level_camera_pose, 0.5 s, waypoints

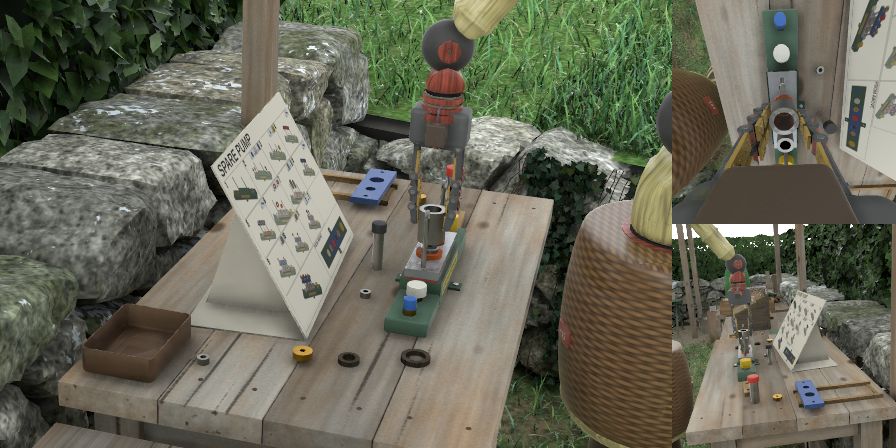R 190 665 1704, -1 100 1, -97 -1 26, 42. Base. Camera 804, 2 38 93, 100 -5 0
R548666676499600501403499526042 B500500500

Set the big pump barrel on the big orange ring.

R547671676499600501403499526033
